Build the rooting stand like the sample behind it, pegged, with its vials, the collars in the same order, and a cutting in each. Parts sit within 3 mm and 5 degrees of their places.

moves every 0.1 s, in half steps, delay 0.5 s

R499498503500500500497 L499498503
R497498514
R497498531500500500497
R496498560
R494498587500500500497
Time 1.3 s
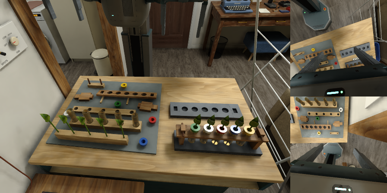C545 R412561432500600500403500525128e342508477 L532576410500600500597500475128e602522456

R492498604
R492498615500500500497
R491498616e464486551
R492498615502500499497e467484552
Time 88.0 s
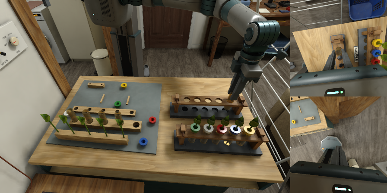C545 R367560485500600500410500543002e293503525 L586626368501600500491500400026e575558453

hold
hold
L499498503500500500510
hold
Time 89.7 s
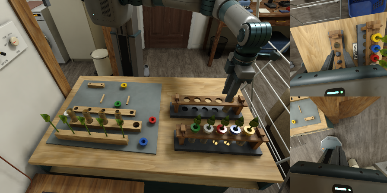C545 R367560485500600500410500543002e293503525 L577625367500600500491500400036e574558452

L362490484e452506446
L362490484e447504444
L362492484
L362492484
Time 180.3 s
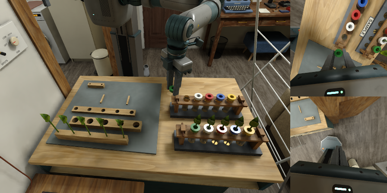C545 R367561485500600500410500543002e293502526 L526620373500600500545500411034e569559445

L499508503
hold
hold
hold
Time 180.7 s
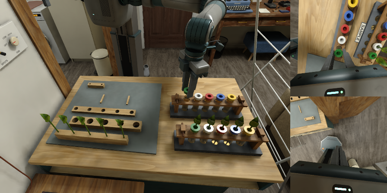C545 R367560485500600500410500543002e293502526 L539624372500600500530500405034e573558450

hold
hold
hold
L497496503
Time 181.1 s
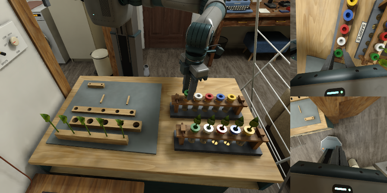C545 R367561485500600500410500543002e293502526 L540626372500600500529500404034e573559451

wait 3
L499506503
L501516502
L501522502
L501520502
L499512503
L499504503
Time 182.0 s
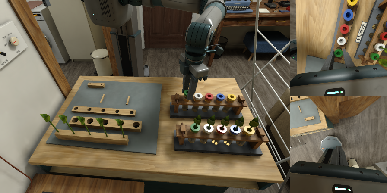C545 R367561485500600500410500543002e293502526 L540626372500600500529500404034e573559451

hold
hold
L499498503500500500510
hold
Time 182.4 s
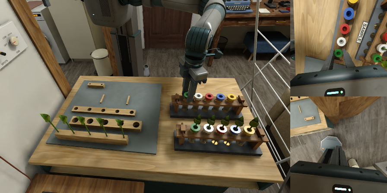C545 R367561485500600500410500543002e293502526 L540630372500600500529500404034e573560450

hold
hold
L499492503
L499474503
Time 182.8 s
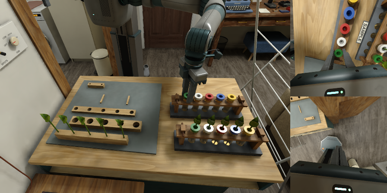C545 R367561485500600500410500543002e293502526 L540630372500600500529500404035e573560450

L499448503497502499500
L501418502496510495500
L503392501492520490500
Re500502496 L502378499488530486500e499476496
L499376496484536483497
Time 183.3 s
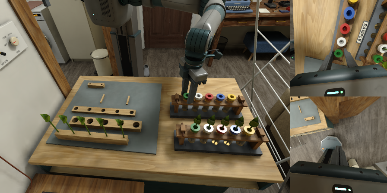C545 R367561485500600500410500543002e293502526 L540630372500600500529500404044e573560450

L491394493484538483500
L483416490484540481497
L470448484484540481500
L460476481484540481497
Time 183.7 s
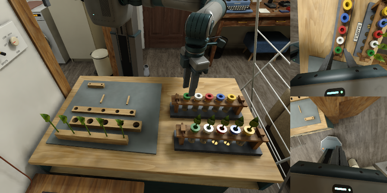C545 R367561485500600500410500543002e293502526 L540617372503600497522497403044e573558451

L451498479484540481500
L445510477484540481497
L440514474484540483500
L440516474484540483497
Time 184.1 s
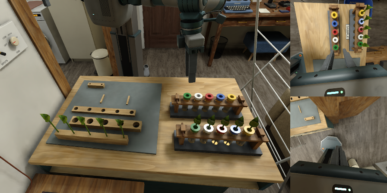C545 R367561485500600500410500543002e293502526 L538600370512598486499486401038e573555450

L440514474484542483500
L440516474484542481500
L438514475482542481500
L438514475483540483500
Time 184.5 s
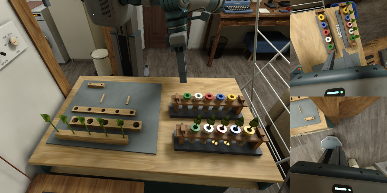C545 R367561485500600500410500543002e293502526 L530599366518595473474479406032e571555448

L438514475483540483500
L438516475484540483500
L438514473484540481500
L436514476484542481500
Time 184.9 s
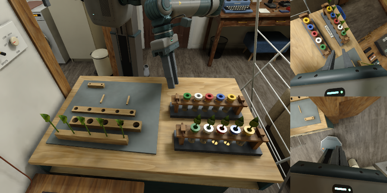C545 R367561485500600500410500543002e293502526 L520602361520590460450475417029e569556445

L436514476483542483500
L436514476483542483500
L436514476483540483500e482506481
L436514476484540481500
